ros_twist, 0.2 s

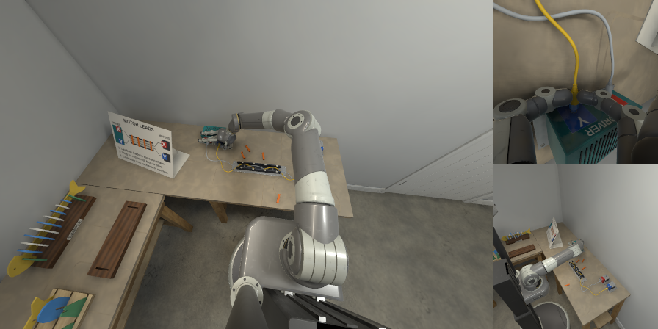R 650 451 831, -1 53 -85, -2 85 53, 5, tips 0 -17 157, 30 126 156, 0 12 160, -30 125 157. Base. Camera 7 166 1692, 52 8 -85, 15 -99 0

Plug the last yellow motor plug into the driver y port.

twist: {linear: {x: 0.023, y: 0.000, z: 0.005}, angular: {x: 0.00, y: 0.00, z: 0.00}}
gripper: {position: 0.000}
thumb: {thumb_x: 0.000, thumb_y: 0.000, thumb_z: 0.000}
index: {index_x: 0.000, index_y: 0.000, index_z: 0.000}
middle: {middle_x: 0.000, middle_y: 0.000, middle_z: 0.000}
ring: {ring_x: 0.000, ring_y: 0.000, ring_z: 0.000}
cmd_vel: {linear: {x: 0.000, y: 0.000}, angular: {z: 0.00}}
